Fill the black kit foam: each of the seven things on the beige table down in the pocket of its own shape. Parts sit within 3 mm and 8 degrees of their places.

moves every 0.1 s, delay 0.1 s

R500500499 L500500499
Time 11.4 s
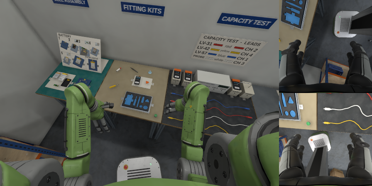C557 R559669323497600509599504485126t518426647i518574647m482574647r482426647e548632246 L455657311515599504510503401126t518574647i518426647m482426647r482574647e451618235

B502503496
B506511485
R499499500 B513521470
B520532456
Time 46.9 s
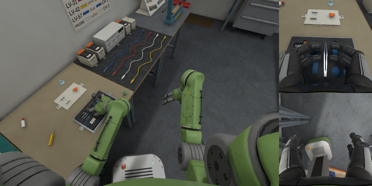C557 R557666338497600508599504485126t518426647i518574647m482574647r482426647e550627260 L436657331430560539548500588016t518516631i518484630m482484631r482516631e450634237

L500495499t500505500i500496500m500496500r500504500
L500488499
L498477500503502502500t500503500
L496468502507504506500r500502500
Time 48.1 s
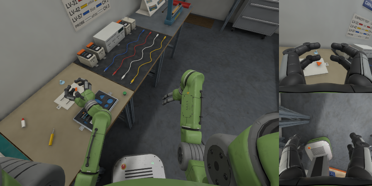C557 R557666338497600508599504485126t518426647i518574647m482574647r482426647e550627260 L413626346433485573574483565024t518520631i518480630m482480631r482521631e448638223

L468500521502513516500
L471500519499512512500
L478503514497509507500
L485503508495506503500
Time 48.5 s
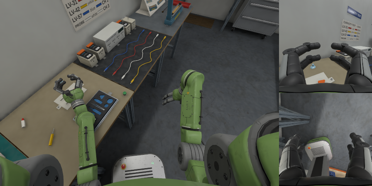C557 R557667338497600508599504485126t518426647i518574647m482574647r482426647e550627260 L402625354450471582586496551024t518520631i518480630m482480631r482521631e453643228

L489502505495504501500
L489501505495504500500
L488504506494503499500
L488503506494504500500
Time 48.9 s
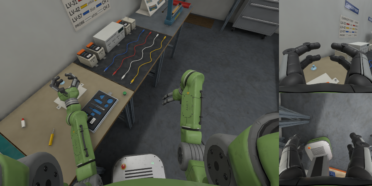C557 R557666338497600508599504485126t518426647i518574647m482574647r482426647e550627260 L397626358457476587590503544024t518520631i518480630m482480631r482521631e453645232

L491499506496505502500
L491498506497505502500e496505510
L489501505496505501500e496495510
L489499505495504501500e495491510
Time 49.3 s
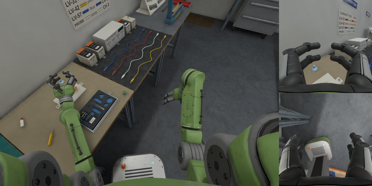C558 R557666338497600508599504485126t518426647i518574647m482574647r482426647e550627260 L393626361463482591592507539024t518520631i518480630m482480631r482521631e452648236

L484506511490507499500e489498518
L472509522481512496500e475496535
Re500504501 L460516528472514492500e459490549
L456524528467514490500e448482556
